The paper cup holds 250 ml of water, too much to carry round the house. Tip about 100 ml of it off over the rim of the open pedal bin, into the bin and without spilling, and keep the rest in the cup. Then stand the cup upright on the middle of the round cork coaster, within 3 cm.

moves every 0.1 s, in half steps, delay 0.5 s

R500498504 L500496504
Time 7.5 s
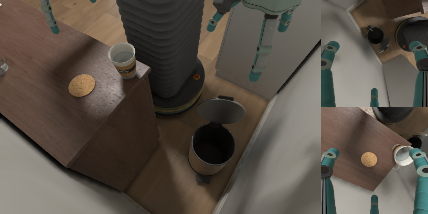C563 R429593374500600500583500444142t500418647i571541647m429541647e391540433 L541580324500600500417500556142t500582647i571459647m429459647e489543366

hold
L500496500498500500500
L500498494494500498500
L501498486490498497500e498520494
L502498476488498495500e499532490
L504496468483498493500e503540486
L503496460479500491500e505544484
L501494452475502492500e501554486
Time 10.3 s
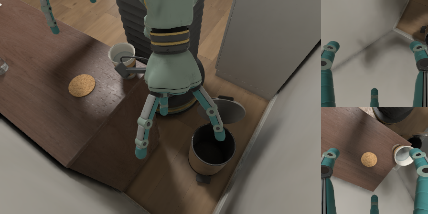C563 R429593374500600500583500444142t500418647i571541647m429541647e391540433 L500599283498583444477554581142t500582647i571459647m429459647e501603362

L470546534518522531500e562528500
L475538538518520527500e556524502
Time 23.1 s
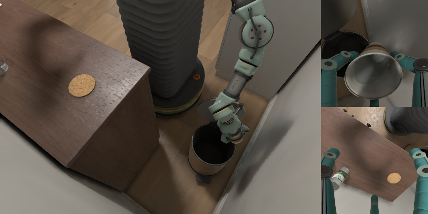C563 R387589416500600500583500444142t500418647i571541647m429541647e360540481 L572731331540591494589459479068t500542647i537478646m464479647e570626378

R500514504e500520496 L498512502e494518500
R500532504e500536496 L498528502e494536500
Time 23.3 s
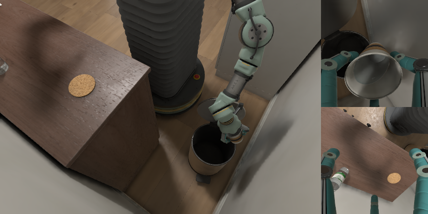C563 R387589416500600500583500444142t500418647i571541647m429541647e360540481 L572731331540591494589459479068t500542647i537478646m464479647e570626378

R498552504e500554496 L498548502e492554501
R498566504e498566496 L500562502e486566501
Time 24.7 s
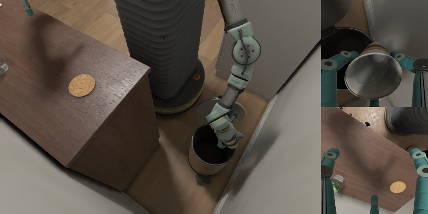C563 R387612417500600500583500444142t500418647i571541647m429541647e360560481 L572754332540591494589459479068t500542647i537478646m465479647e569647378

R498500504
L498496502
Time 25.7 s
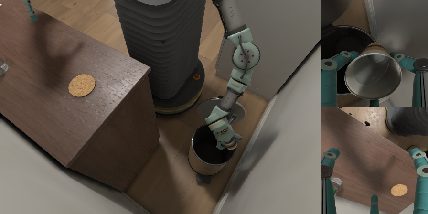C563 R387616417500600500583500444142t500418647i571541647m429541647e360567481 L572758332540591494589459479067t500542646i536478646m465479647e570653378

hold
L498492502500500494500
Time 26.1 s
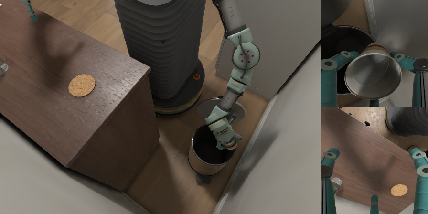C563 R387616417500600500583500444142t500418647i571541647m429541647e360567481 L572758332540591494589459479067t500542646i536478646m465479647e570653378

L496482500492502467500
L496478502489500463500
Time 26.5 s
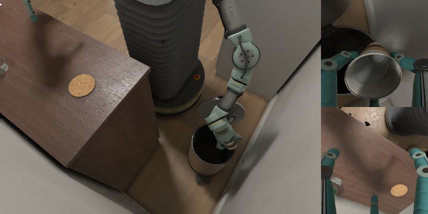C563 R387616417500600500583500444142t500418647i571541647m429541647e360567481 L572758332541591494588458479067t500542646i536478646m465479647e570653378

L496482502492500470500
L496484502494500474500
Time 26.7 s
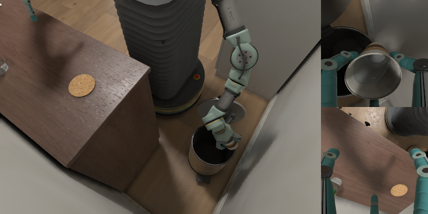C563 R387616417500600500583500444142t500418647i571541647m429541647e360567481 L572757331547588493586453479067t500542646i536478646m465479647e569653378

L498486502494500476500
L496486502495500480500
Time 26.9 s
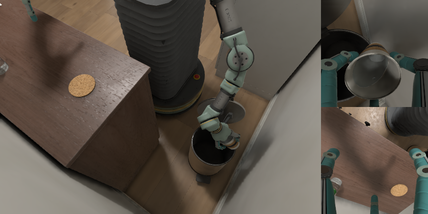C563 R387616417500600500583500444142t500418647i571541647m429541647e360567481 L572755331558581490579441481067t500541646i536478646m465479647e564656378

L496488502495500480500
L496488502495500482500
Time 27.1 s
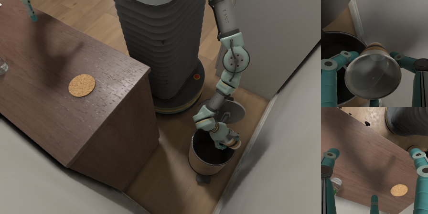C563 R387616417500600500583500444142t500418647i571541647m429541647e360567481 L572754331563577489575436482067t500541646i536478646m465479647e563656378

L496488502497500482500
L496490502497500486500
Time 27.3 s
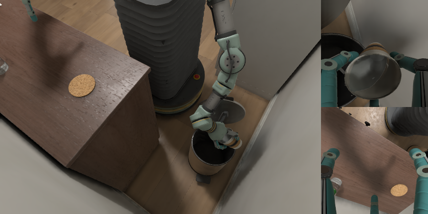C563 R387616417500600500583500444142t500418647i571541647m429541647e360567481 L572753331568572487570431483067t500541646i536478646m465479647e560658378

L496490502497500486500
L498490502497500488500
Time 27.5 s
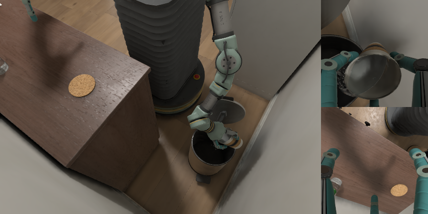C563 R387616417500600500583500444142t500418647i571541647m429541647e360567481 L572752332572568487566427484067t500541646i536478646m465479647e557659378

L498490502495500488500
L498490502497500488500
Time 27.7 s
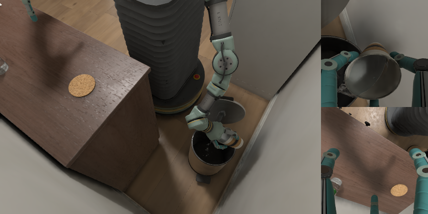C563 R387616417500600500583500444142t500418647i571541647m429541647e360567481 L572752331576563486562423485067t500541646i536478646m465479647e553661378

L496492502497500488500
L496492502497500488500
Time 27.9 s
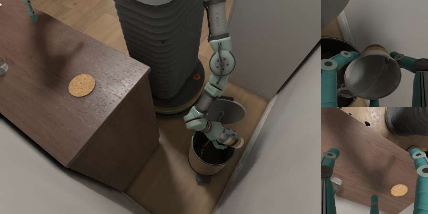C563 R387616417500600500583500444142t500418647i571541647m429541647e360567481 L572751331578561485559420485067t500541646i536478646m465479647e551662379

L496492504497502490500
L498492502497502492500
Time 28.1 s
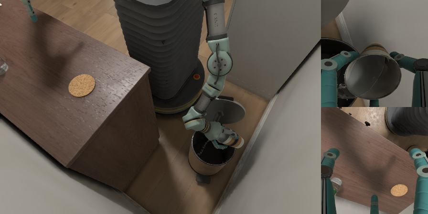C563 R387616417500600500583500444142t500418647i571541647m429541647e360567481 L572751331580558485557419486067t500541646i536478646m465479647e550662379

L498492502498500494500
hold
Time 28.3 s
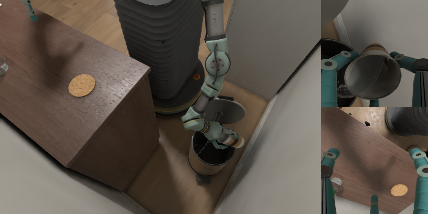C563 R387616417500600500583500444142t500418647i571541647m429541647e360567481 L572750331581556484554417487067t500541646i536478646m465479647e548663379

L500494502498500496500
hold
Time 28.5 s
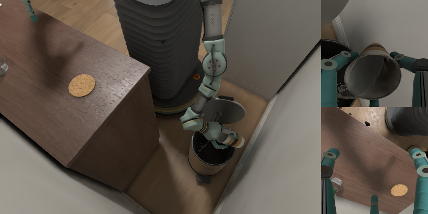C563 R387616417500600500583500444142t500418647i571541647m429541647e360567481 L571750331583553484552415487067t500541646i536478646m465479647e545664380

L500496504500500500500
L502500504502500506500
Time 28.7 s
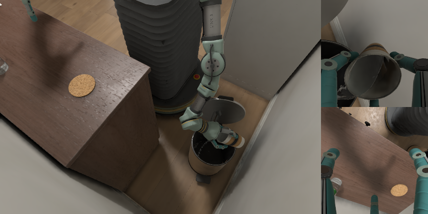C563 R387616417500600500583500444142t500418647i571541647m429541647e360567481 L571750332584551483550414487067t500541646i536478646m465479647e544664380

L504502502505500516500
L506508502506500528500
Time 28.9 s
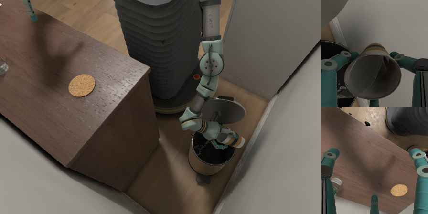C563 R387616417500600500583500444142t500418647i571541647m429541647e360567481 L571749331585550483549414488067t500541646i536478646m465479647e543665380

L508510499509500537500
L508514501511500543500
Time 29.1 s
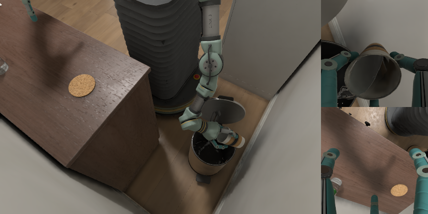C563 R387616417500600500583500444142t500418647i571541647m429541647e360567481 L571749331585550483548413488067t500541646i536478646m465479647e542665381

L508514501511500547500
L508516501511500549500
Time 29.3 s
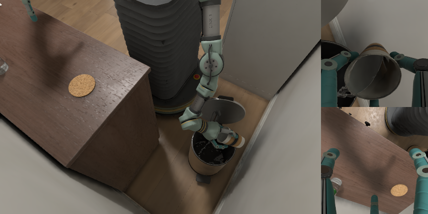C563 R387616417500600500583500444142t500418647i571541647m429541647e360567481 L571750332584551483550414488067t500541646i536478646m465479647e543665380

L506516500511500549500
L504516500511500545500
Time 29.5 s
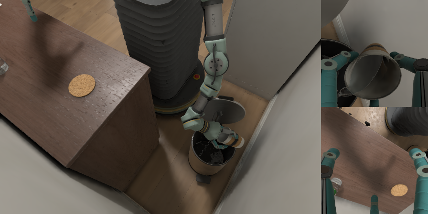C563 R387616417500600500583500444142t500418647i571541647m429541647e360567481 L572751332580557484556418486067t500541646i536478646m465479647e547664380

L502512500511500539500
L500508500508500533500
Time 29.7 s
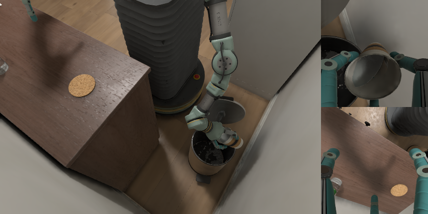C563 R387616417500600500583500444142t500418647i571541647m429541647e360567481 L572753332571569487567428483067t500541646i536478646m465479647e557660378

L500506502506500526500
L500502502503500518500
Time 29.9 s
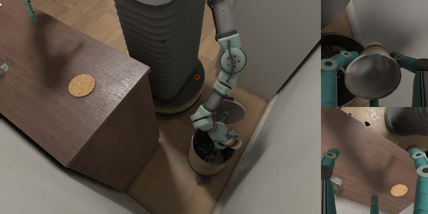C563 R387616417500600500583500444142t500418647i571541647m429541647e360567481 L572755332561579489577439481067t500541646i536478646m465479647e563657378

hold
hold
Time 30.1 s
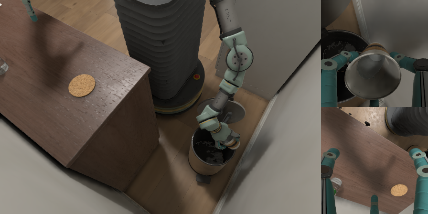C563 R387616417500600500583500444142t500418647i571541647m429541647e360567481 L572756332553584491582446480067t500541646i536478646m465479647e565656378

hold
hold
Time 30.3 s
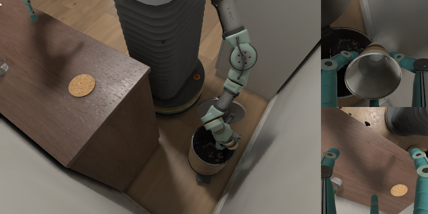C563 R387616417500600500583500444142t500418647i571541647m429541647e360567481 L572758332545589493586454478067t500541646i536478646m465479647e568654378

hold
hold
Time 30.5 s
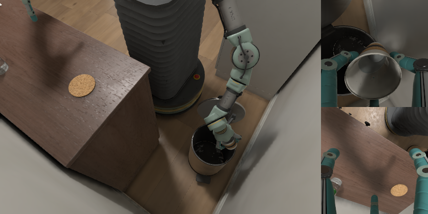C563 R387616417500600500583500444142t500418647i571541647m429541647e360567481 L572758332540591494589459478067t500541646i536479646m465479647e570653379

hold
hold
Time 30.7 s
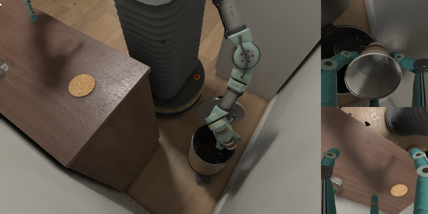C563 R387616417500600500583500444142t500418647i571541647m429541647e360567481 L572758332540592494589460478067t500541646i536479646m465479647e570653379

hold
hold
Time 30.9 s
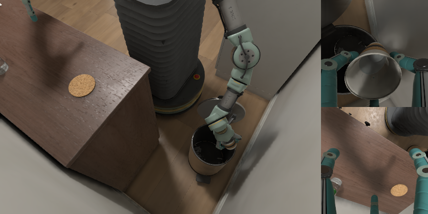C563 R387616417500600500583500444142t500418647i571541647m429541647e360567481 L572758332540592494589460478067t500541646i536479646m465479647e570653379

hold
hold
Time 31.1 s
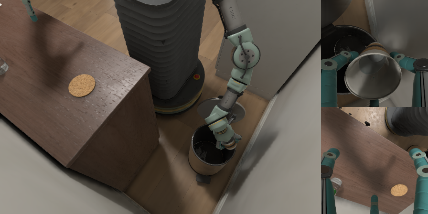C563 R387616417500600500583500444142t500418647i571541647m429541647e360567481 L572758332540592494589460478067t500541646i536479646m465479647e570653379

hold
hold
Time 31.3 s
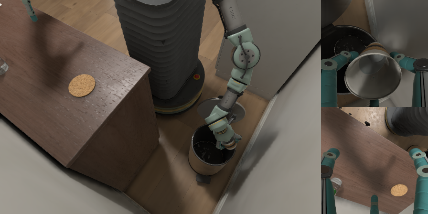C563 R387616417500600500583500444142t500418647i571541647m429541647e360567481 L572758332540592494589460478067t500541646i536479646m465479647e570653379

hold
hold
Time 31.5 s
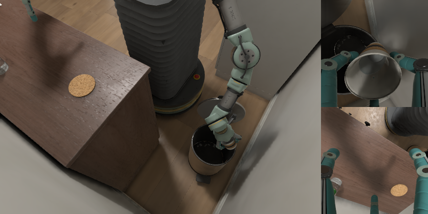C563 R387616417500600500583500444142t500418647i571541647m429541647e360567481 L572758332540592494589460478067t500541646i536479646m465479647e570653379

hold
hold
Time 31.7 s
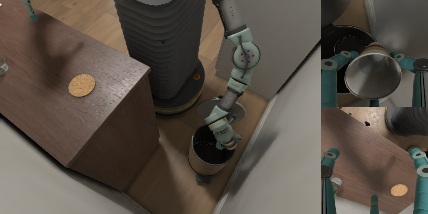C563 R387616417500600500583500444142t500418647i571541647m429541647e360567481 L572758332540592494589460478067t500541646i536479646m465479647e570653379

hold
hold
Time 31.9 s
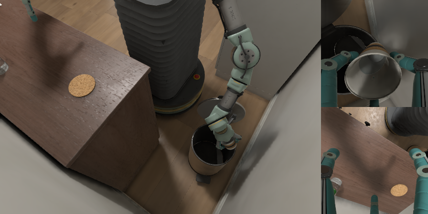C563 R387616417500600500583500444142t500418647i571541647m429541647e360567481 L572758332540592494589460478067t500541646i536479646m465479647e570653379

hold
hold
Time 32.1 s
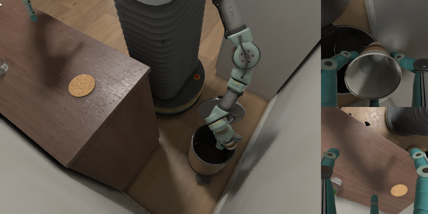C563 R387616417500600500583500444142t500418647i571541647m429541647e360567481 L572758332540592494589460478067t500541646i536479646m465479647e570653379

hold
hold
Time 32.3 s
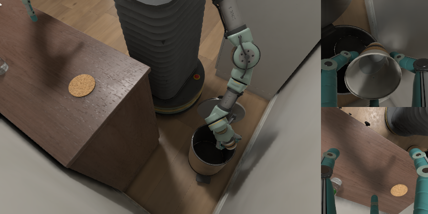C563 R387616417500600500583500444142t500418647i571541647m429541647e360567481 L572758332540592494589460478067t500541646i536479646m465479647e570653379

hold
hold
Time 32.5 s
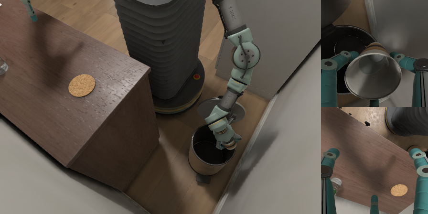C563 R387616417500600500583500444142t500418647i571541647m429541647e360567481 L572758332540592494589460478067t500541646i536479646m465479647e570653379

hold
hold
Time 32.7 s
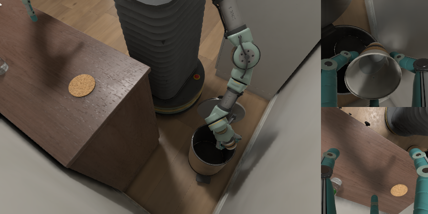C563 R387616417500600500583500444142t500418647i571541647m429541647e360567481 L572758332540592494589460478067t500541646i536479646m465479647e570653379

L490484503
L476470504
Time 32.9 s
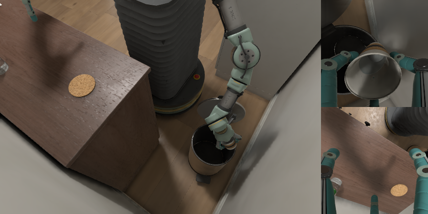C563 R387616417500600500583500444142t500418647i571541647m429541647e360567481 L572758332540592494589460478067t500541646i536479646m465479647e570653379

L454444507
L434424509e521460479
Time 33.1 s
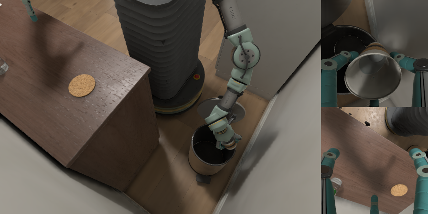C563 R387616417500600500583500444142t500418647i571541647m429541647e360567481 L572758332540592494589460478067t500541646i536479646m465479647e570653379

L418402510500500502500
L412388510500498504500
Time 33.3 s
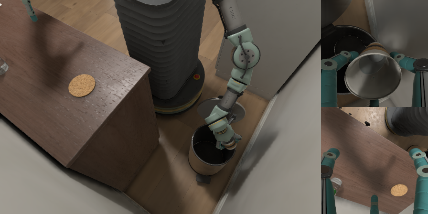C563 R387616417500600500583500444142t500418647i571541647m429541647e360567481 L572758332540592494589460478067t500541646i536479646m465479647e570653379

L410378510502498506500
L410374508502500506500
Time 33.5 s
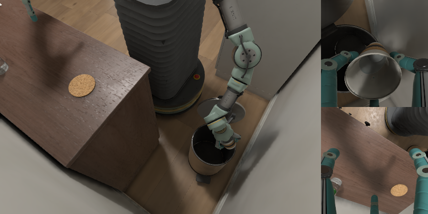C563 R387616417500600500583500444142t500418647i571541647m429541647e360567481 L570756332540592494589460478067t500541646i536479646m465479647e571653378

L410370506503500508500
L412370504503500508500
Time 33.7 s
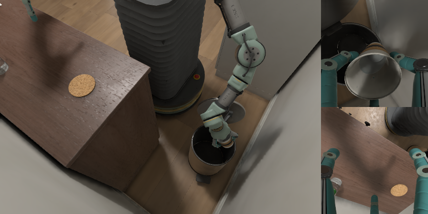C563 R387616417500600500583500444142t500418647i571541647m429541647e360567481 L565750332540592494589460478067t500541646i536479646m465479647e573650377

L414368504503500510500
L418368502503500510500
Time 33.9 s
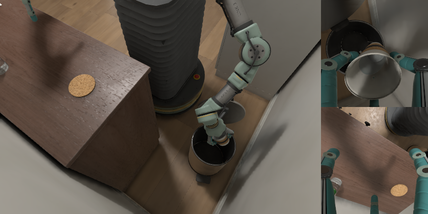C563 R387616417500600500583500444142t500418647i571541647m429541647e360567481 L556739333538592494590461478067t500541646i536479646m465479647e576643374

L420366502505500510500
L420366502505500512500
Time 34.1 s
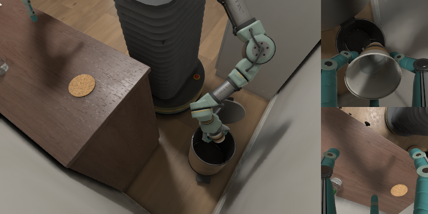C563 R387616417500600500583500444142t500418647i571541647m429541647e360567481 L551732334537593494590463478067t500541646i536479646m465479647e577641373

L422366499505500512500
L422366499503500514500
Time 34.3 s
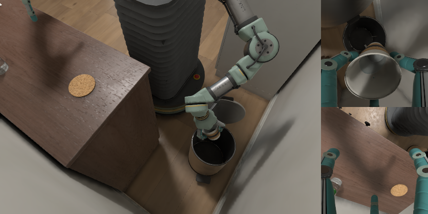C563 R387616417500600500583500444142t500418647i571541647m429541647e360567481 L544722334535594495591465478067t500541646i536479646m465479647e577637371

L422366499503500514500
L420366500505500516500
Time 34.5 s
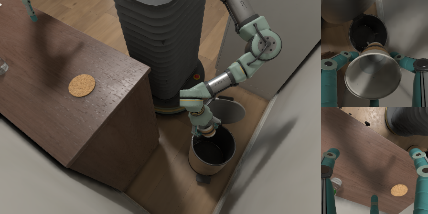C563 R387616417500600500583500444142t500418647i571541647m429541647e360567481 L537712334532595495592468477067t500541646i536479646m465479647e577634369

L420366502505500516500
L420368502505500516500
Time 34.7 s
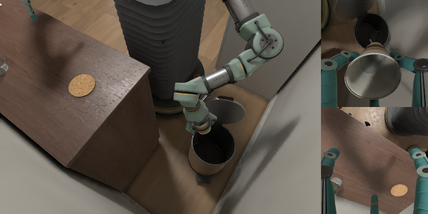C563 R387616417500600500583500444142t500418647i571541647m429541647e360567481 L531702334529596497593471477067t500541646i536479646m465479647e576630366

L418370502505500516500
L416370502505500516500
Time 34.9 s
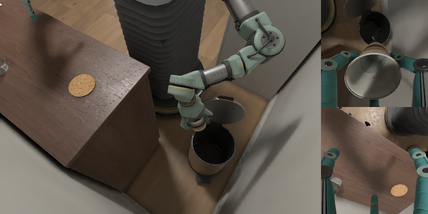C563 R387616417500600500583500444142t500418647i571541647m429541647e360567481 L524691334525597497594475477067t500541646i536479646m465479647e574626364

L412372502503500516500
L410374506503500516500
